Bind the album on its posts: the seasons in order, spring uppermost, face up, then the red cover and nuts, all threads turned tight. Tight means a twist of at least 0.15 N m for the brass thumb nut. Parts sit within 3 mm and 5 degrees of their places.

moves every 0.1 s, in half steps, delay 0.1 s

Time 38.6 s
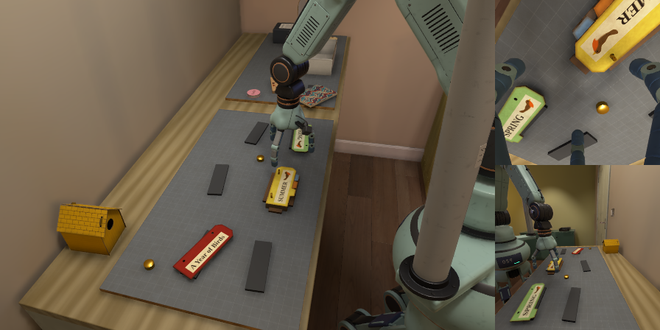C539 R528651454499600501402499519126t500429647i561536647m439536647e567520417

R510500534499578502500
R508500533499578502500
R510502534500580500500
R510502534498580499500
R510500534499578502500
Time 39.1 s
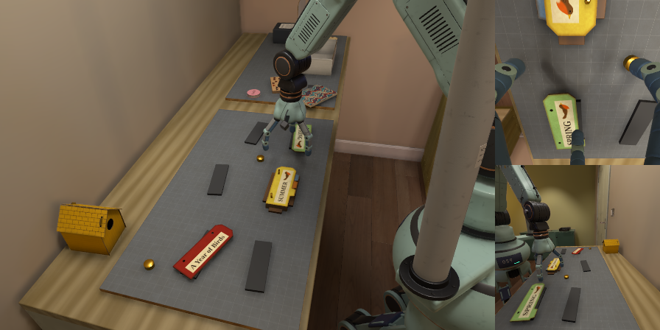C539 R530651463499600501441499581126t500429647i561536647m439536647e568523421

R510500534500578500500
R509500531500578500500
R511502532500578500500
R510500534499578502500
R510500534499580502500
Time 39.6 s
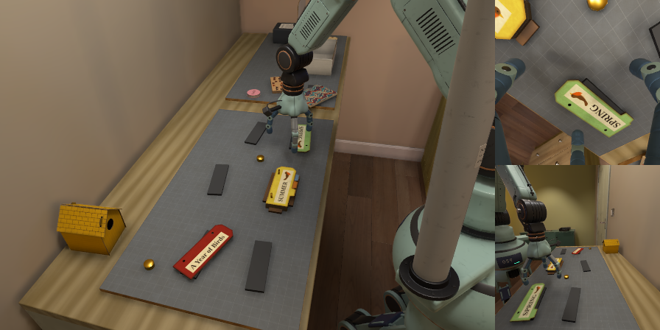C539 R533651472499600501512499599126t500429647i561536647m439536647e570525425

R511502537500578500500
R511502541500576500500
R512500544500556500500
R514500540500534500500
R508502524500516500500
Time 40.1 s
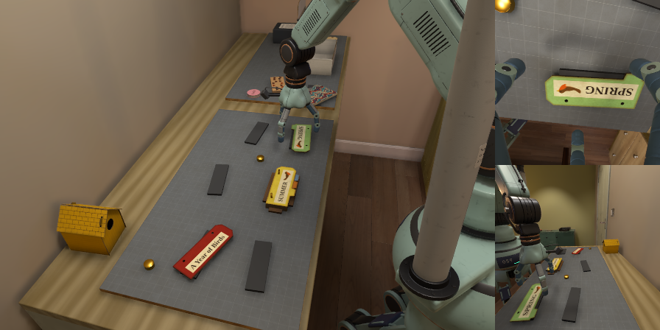C539 R536651483499600501565500576126t500429647i561536647m439536647e571529430

hold
hold
hold
hold
R500518500
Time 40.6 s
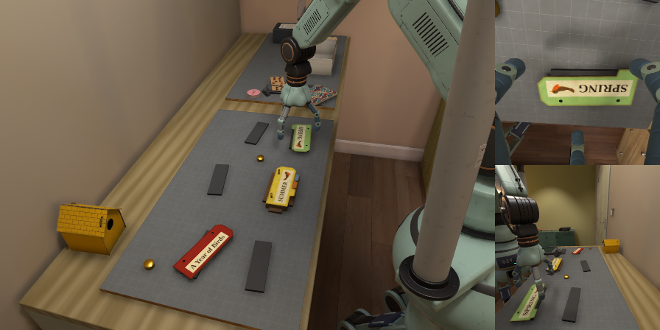C539 R537651484499600501567500575126t500429647i561536647m439536647e572530431

R500536500
R500546500
R500546500
R501538498
R500528500
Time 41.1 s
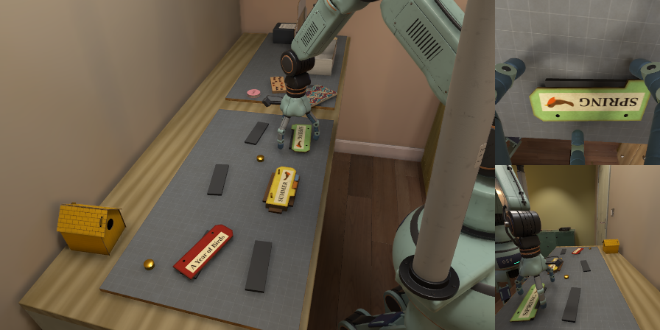C539 R537662484499600501566500575126t500429647i561536647m439536647e569536435

R500514500
hold
hold
Rt500507500i495497500m504497500
Rt500513500i490494500m510494500
Ri490494500
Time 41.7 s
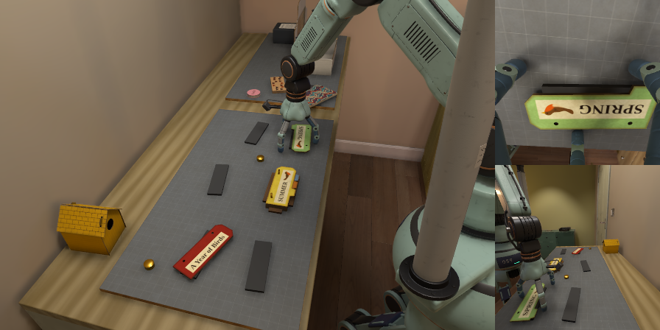C539 R537664484499600501566500575116t500435647i557533647m442533647e569537435

Rt500499500i498499500m502499500
Rt500501501i494497501m506497501
Rt500507501i489493501m512493501
Rt500512500i486491500m515491500
Rt500512499i487492499m515491499
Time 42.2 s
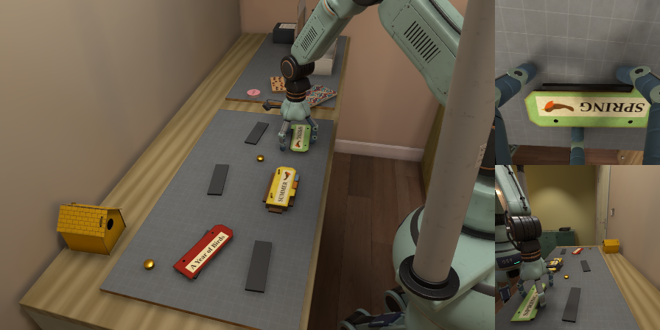C539 R537664484499600501566500575096t500443648i546527648m451528647e569537435

Rt500496499i507504499m496502499
Rt500503499i500500499m498501499
Rt500506500
Rt500501500i491495499m508495499
Rt500504499i486493498m516491498
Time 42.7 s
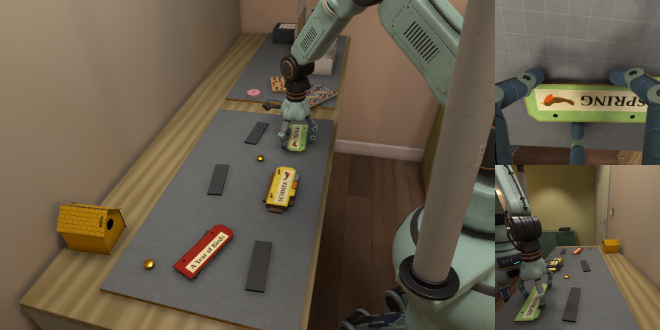C539 R537664484499600501566500575081t500451647i540523646m457525646e569537435

Rt500503500i499500501m504498501
Rt500506500i496499500m503499500
Rt500509499i491497499m509496499
Rt500512498i485493496m515492497
R500496500t500509499i488494498m513492498
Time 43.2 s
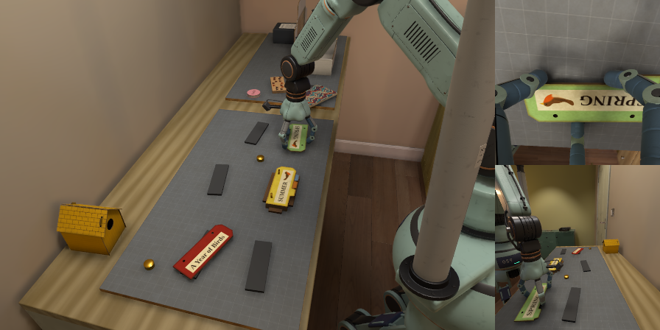C539 R537664484499600501566500575073t500456646i536519646m459524647e569537435

R500484500t500504500i493498499m509495499
R500474500t500501500i496502500m507497499
R500470500t500499500i498503500m505498500
R500476500t500498500i499503500m504499500
R500488500t500498500i499503500m503499500
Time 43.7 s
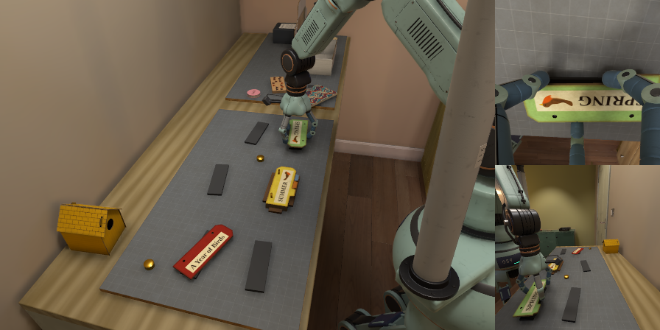C539 R537658484499600501566500575074t500455646i537519646m458524647e570533433

Rt500498500i500503500m503499500
Rm502500500
Rt500498500i501502500
R499496488500496500500t500499500i499501500m503499500
R499490470500492500500t500503499i495498499m507496499
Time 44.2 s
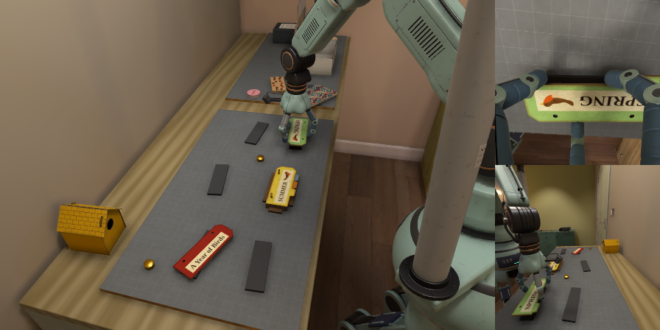C539 R537657483499600501566500575077t500453646i538521646m458525647e570532432

R499484457500476500500t500507499i491496498m511493498
R499484453500450500500t500509499i489494498m513492498
R501486453500432500500t500505500i492497499m510494499
R500490460500426500500t500502500i496500500m507496499
R501494462499424497500t500499500i498502500m505497499
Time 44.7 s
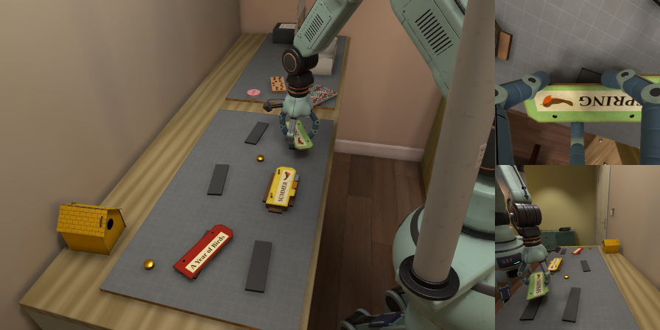C539 R536654471499600501524500597072t500456646i536518646m458524647e571525426

R501496462501422498500t500499500i499502500m504498500
R499496462500422500500t500499500i500502500m503499500
R500496460498424499500t500499500i500502500m502499500
R500498460498424499500t500498500i500503500m502499500
R499498462499424502500i500502500
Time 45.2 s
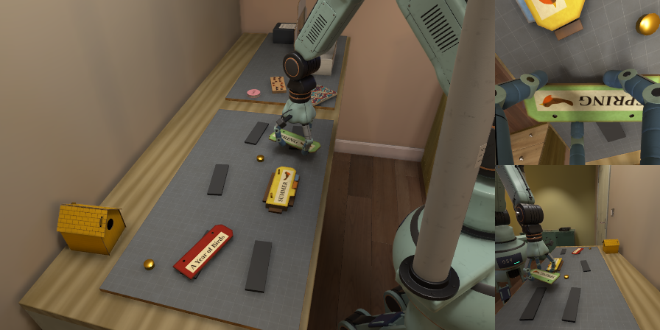C539 R536653460499600500452499588076t500454646i538520646m458524647e571521421

R501500462499424502500
R501502462500422500500t500503500i496499500m506497499
R499504462500422500500t500507500i492497499m511494499
R499502462500424500500t500509499i489495498m513493498
R501502462500424500500t500505499i493497499m510495499
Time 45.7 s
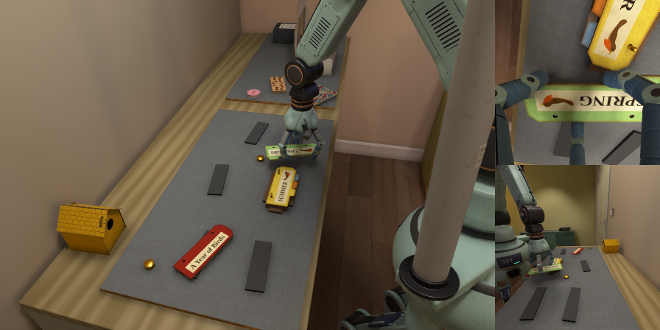C539 R536653451499600500408499540073t500455646i536519646m458524646e570519417

R500502460500422500500t500502499i496500499m507496499
R499502462500424500500t500499500i498502500m505497500
R499502462500424500500i499502500m503498500
R500504460499422502500t500499500i500502500m502499500
R501502458499424502500t500499500i500502500
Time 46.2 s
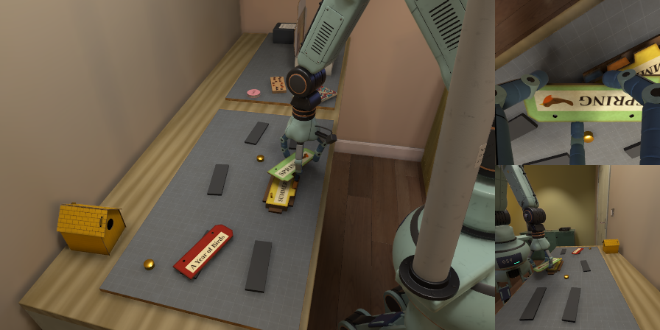C539 R536654439499600500408499462075t500454646i537519646m458524647e569516412

R502502456502434501500t500498500i501503500
R499502457502454501500m502499500
R501502467500476500500t500500501i499502500
R499502484t500504500i495499500m507496499
Rt500507499i491496498m511494498
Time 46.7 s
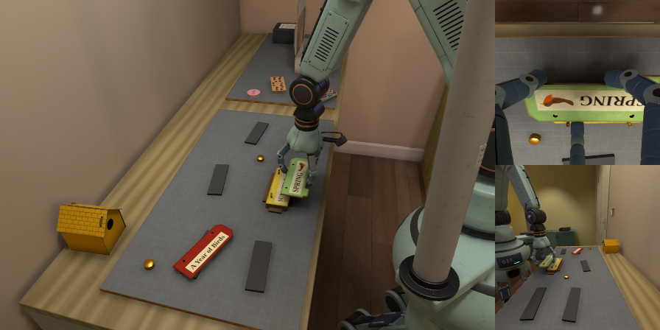C539 R536655430499600500428499431076t500454647i537520646m458524647e568515408

Rt500507498i490496498m512493498
Rt500504499i494498499m508495499
R491498500t500500501i498501500m505497499
R471498499500498500500t500499501i500502501m504498500
R457500501t500499500m503499500
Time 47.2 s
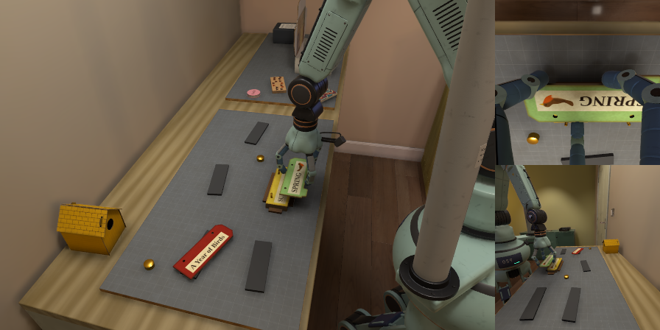C539 R533654430499600500428499431074t500454647i537519646m458524646e567515408

R453500501t500499500i500502500m502499500
R464500500i500502500
R483504498t500499500m501499500
R498508499m502499500
R500510500t500502500i497500500m505497500
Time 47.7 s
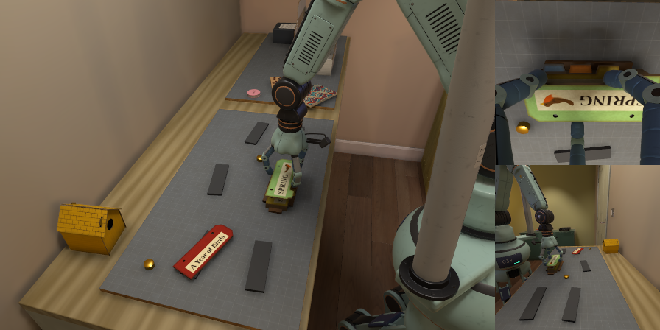C539 R526655430499600500428499430076t500453647i538520646m458524647e563518408

R499508502t500504499i495499499m507496499
Rt500505499i494498499m508495499
Rt500503499i496499499m506496499
Rt500501500i498501500m504497500
Rt500499500i499502500m503498500
Rt500499500i501502500m502499500
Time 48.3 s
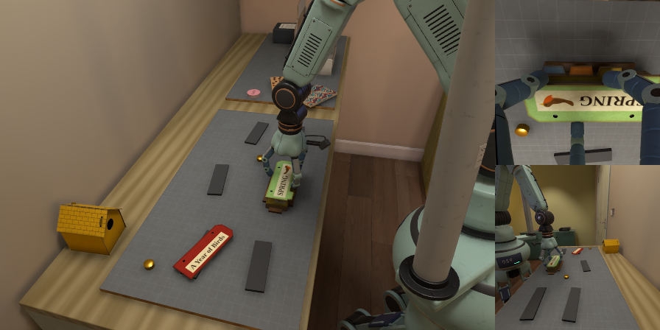C539 R526656430499600500428499430075t500454646i537520646m458524647e563518409

Rt500499500i501502500
R500504500t500499501m502499500
R500508500t500501500i498500500m504498499
R500510500t500504499i494498499m508496499
R500510500t500506499i493497499m509495499
R500510500t500503500i495499500m507496500
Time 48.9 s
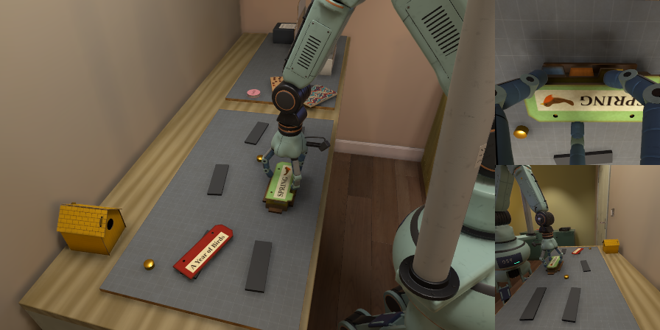C539 R526658430499600500428499430074t500455646i537519646m458524646e562519410

R500510500t500501500i498501500m505497500
R500508500t500499500i499502500m504498500
Rt500499500i500502500m503498500
Rm502499500
Rt500499501i501502501
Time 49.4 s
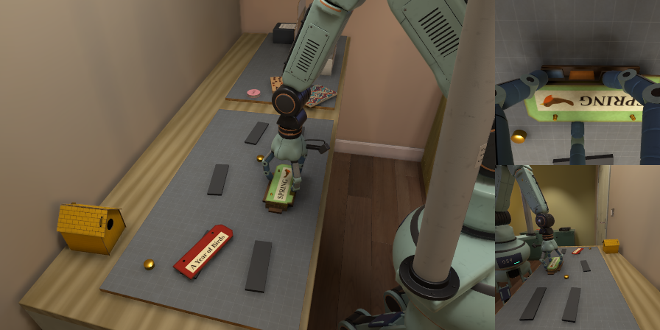C539 R526660430499600500428499430075t500454646i537519646m458524647e561520410

Rm502499500
Ri500502501m503498500
Rt500501499i499501500
Rt500499500i502503501m502499500
Rt500495500i506505501m498501500
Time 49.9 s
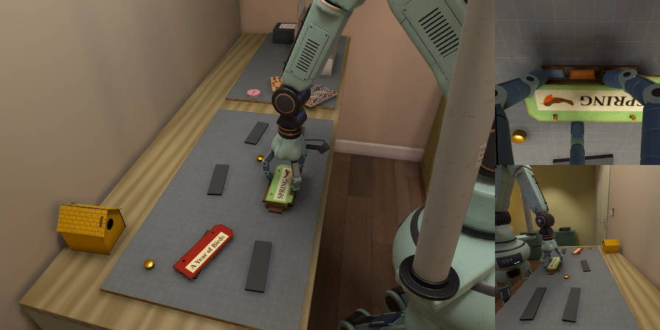C539 R526660430499600499428499430076t500453647i537520646m458524647e561520410

Rt500493500i509507501m496502500
Ri510508501m496502500
Ri510508501
Ri509506500
Ri507505500
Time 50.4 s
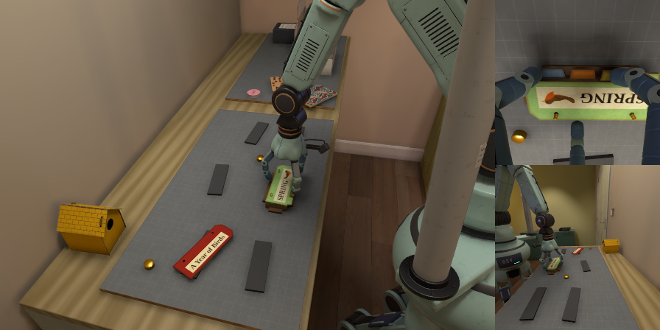C539 R526660430498600499428498430089t500447646i544526647m454526647e561520410

Ri506504500
hold
Ri503502500
Ri501501500
Ri500500501
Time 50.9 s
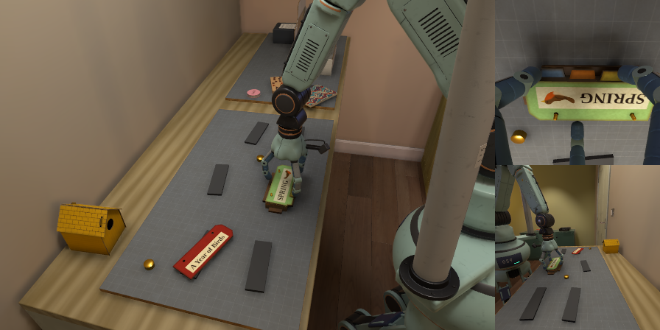C539 R526660430499600499428499430094t500447646i550529646m454526647e561520410

R500498500i499499500
R500486500i498499500
R500476500i498498500
R500482500i498498500
Ri498498500
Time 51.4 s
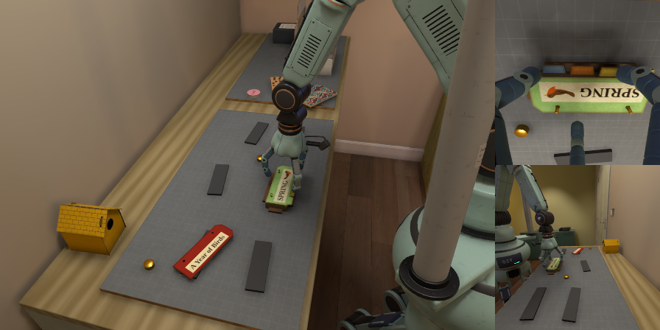C539 R526656430498600500428499430092t500447646i548528647m454526647e563518409

R500500500
hold
R499496497t500496500i502502500m497502500
R493482492
R482472482t500497500
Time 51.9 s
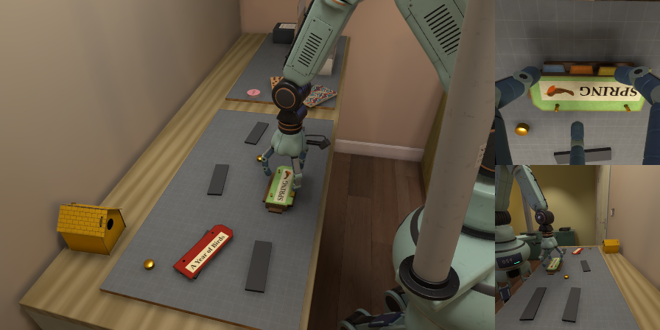C539 R525655429498600500428499430096t500444647i548528647m452528647e563517408

R463474462
R444482441500504500500i501500500
R430490425500512500500
R427498422500516500500
R428502420498518499500
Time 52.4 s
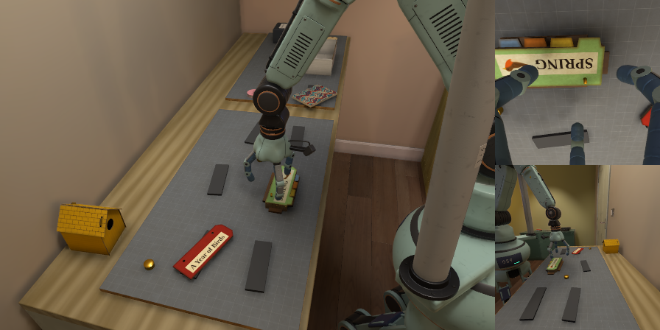C539 R512650416499600501424499435098t500443647i549528647m451528647e560516400

R426504419498520499500
R426504419498522499500
R425502421499522502500
R425502421499520502500
R427502422499518502500
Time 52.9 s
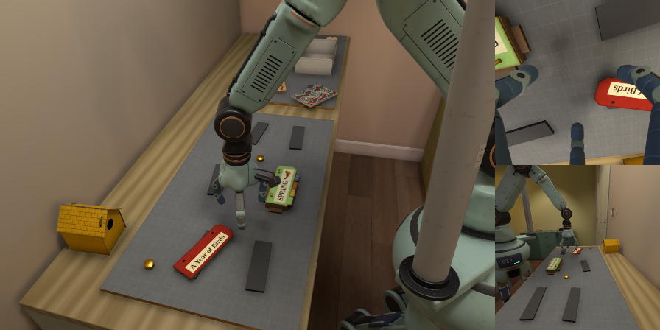C539 R490651391500600500412500452098t500443647i549528647m451528647e546523387

R432502426499518502500
R437502433498516499500
R451502447498510499500
R467502463
R482500482
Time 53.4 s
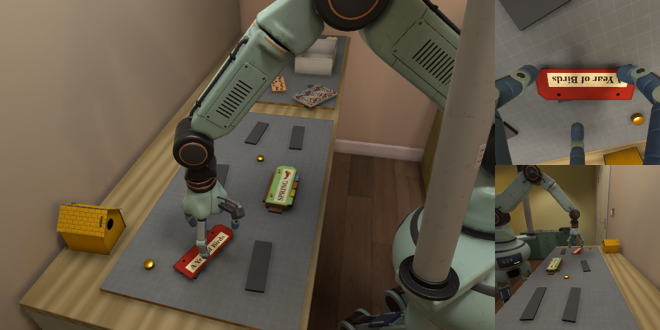C539 R476651376500600500407500463098t500443647i549528647m451528647e539529379

hold
hold
R502504501
R502518501
R502536501
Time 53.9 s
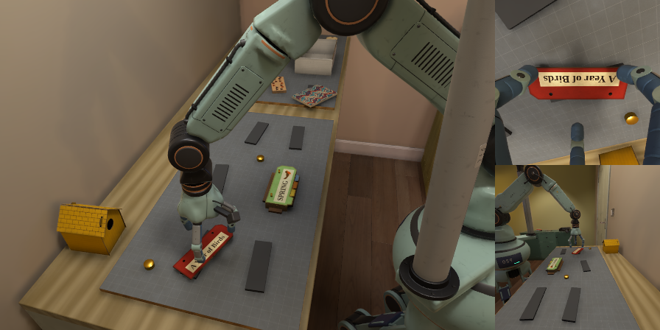C539 R474653375500600500407500462098t500443647i549528647m451528647e537531378

R500546500
R500544500
R500536500
R500526500
R500514500
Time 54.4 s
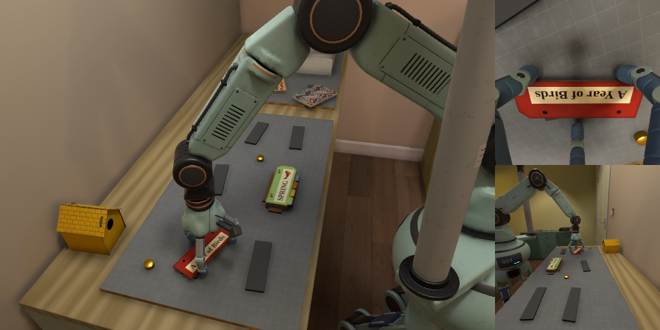C539 R474663375500600500407500462098t500443647i549528647m451528647e533537378

R500504500
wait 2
R500502500
Rt500506500i495497500m504498500
Rt500502500i498499500m501499500
Rt500505500i493496500m507496500
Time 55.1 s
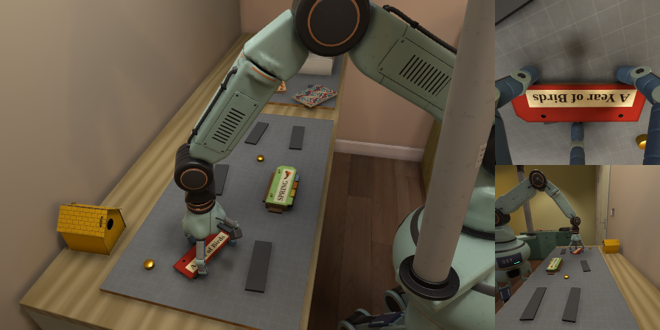C539 R474664375499600500407499462093t500446647i547527647m451528647e532537378

Rt500508499i489494499m513493499
Rt500511499i485492498m516491498
Rt500513499i485492498m517490498
Rt500513499i486492498m516491498
hold
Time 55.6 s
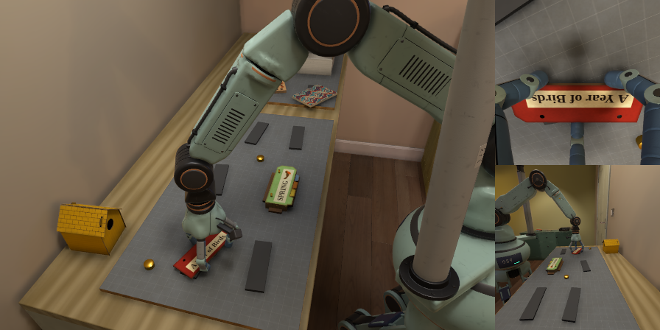C539 R474664375500600500407500462072t500457646i537519646m459523646e532537378

Rt500506499i491498499m512493498
R500490500t500502500i494502500m510495499
R500480500t500501500i496503500m508496499
R500472500t500499500i497504500m507497500
R500470500t500499500i498503500m506497500
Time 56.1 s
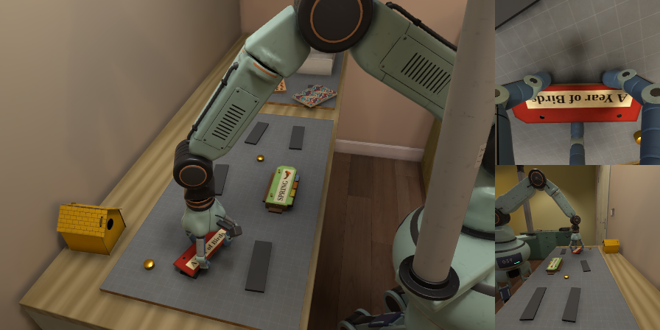C539 R474660375500600500407500462073t500457646i537520646m458524647e534535378

R500482500t500499500i498503500m505498500
R500494500t500499500i499502500
Rt500499500i499502500m505498500
Ri500502500
R502498501t500499500m504498500
R514494512
R531488524500498500500
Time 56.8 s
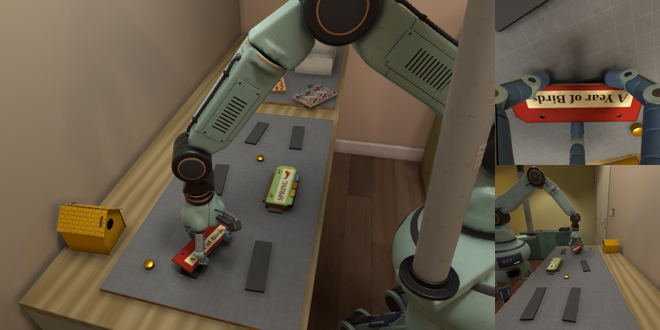C539 R475658375500600500407500462075t500456646i538521646m458524647e536533379

R549482540500494500500
R565478553502490501500
R575482560502488501500
R581488562500484500500
R582494565500482500500
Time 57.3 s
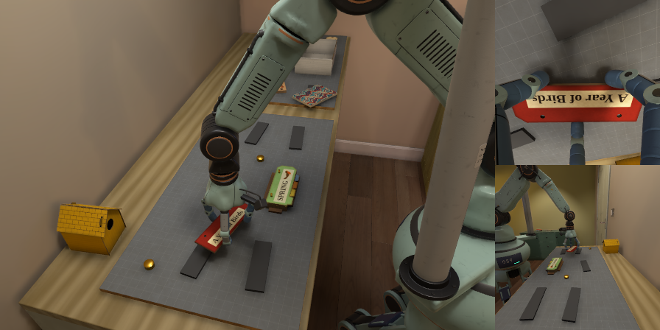C539 R491653388499600500411499455075t500456646i538521646m458524647e547522387

R582500565500484500500
R582502565501484498500
R581504562501484498500
R581504562500484500500
R581506562502482501500
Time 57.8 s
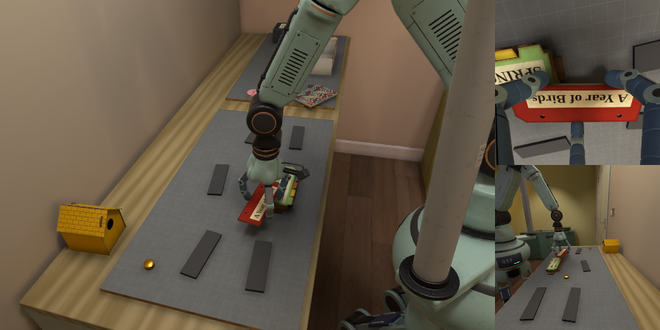C539 R512653404498600500418499442075t500456646i538521646m458524647e556517395

R576506562503484499500
R570504557501488498500
R555502543501494498500
R539502530502496501500
R520500514
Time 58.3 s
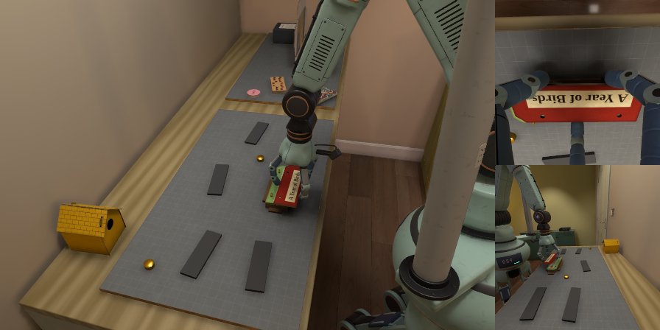C539 R532655420498600500426498432075t500456646i538521646m458524647e566514404

R504500504
hold
hold
R482498509
R465498521
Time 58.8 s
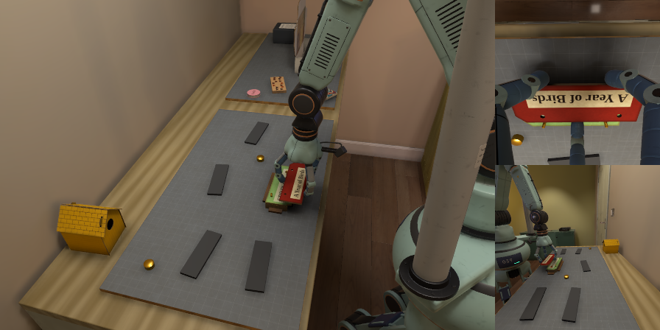C539 R533655421498600500427499432075t500456646i538521646m458524647e566514405

R460498523
R463500520
R479502512
R491504505
R500508500
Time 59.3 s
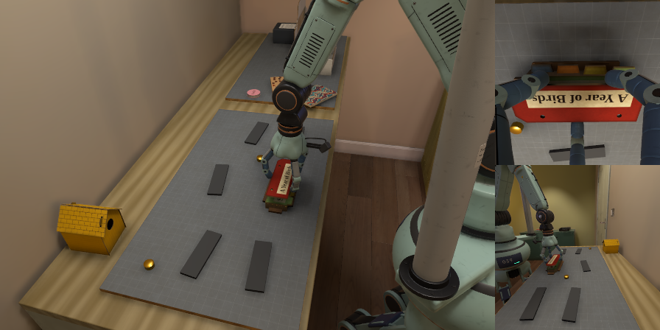C539 R525655426498600500427499432075t500456646i538521646m458524647e563517406

R500510500
R500508500
hold
hold
hold
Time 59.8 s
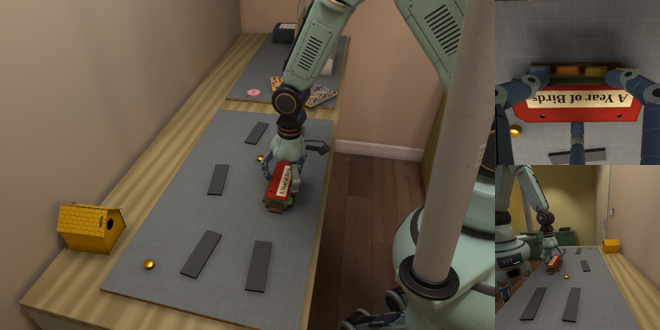C539 R525657426498600501427499432075t500456646i538521646m458524647e562518407

R500500500
R500502500498498499500
R500506500
R500508500500500500500
R500512500
R500514500
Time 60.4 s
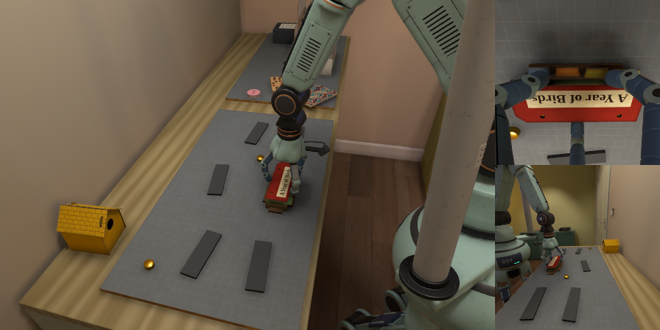C539 R525658426498600500427498432075t500456646i538521646m458524647e561519407

R500510500
hold
hold
Ri500501500m502499500
Ri500501500m501500500
Rt500498500i501501500m499501500
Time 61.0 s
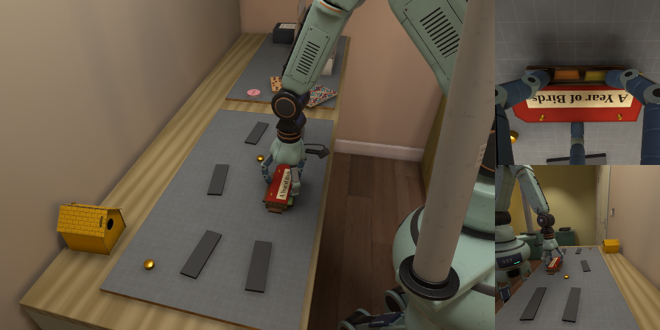C539 R525659426498600500427498432076t500456646i538521646m457524647e560520408

Rt500496500i503502500m497502500
Rt500492500i508505500m494503500
Rt500493500i509506500
Ri509506500m499501499
Ri509507500
